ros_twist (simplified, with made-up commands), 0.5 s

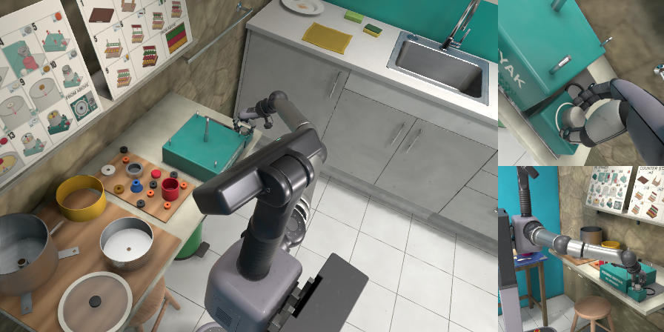R 461 -568 65, 1 0 -100, 95 32 1, 36, tips 13 15 105, 20 63 105, 5 63 105, -9 33 55. Base. Camera -66 347 1020, 31 -60 -74, -79 -60 16

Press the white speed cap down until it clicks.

twist: {linear: {x: 0.001, y: -0.005, z: 0.030}, angular: {x: 0.00, y: 0.00, z: 0.00}}
gripper: {position: 0.036}
thumb: {thumb_x: 0.000, thumb_y: 0.000, thumb_z: 0.000}
index: {index_x: 0.000, index_y: 0.000, index_z: 0.000}
middle: {middle_x: 0.000, middle_y: 0.000, middle_z: 0.000}
ring: {ring_x: 0.000, ring_y: 0.000, ring_z: 0.000}
cmd_vel: {linear: {x: 0.000, y: 0.000}, angular: {z: 0.000}}
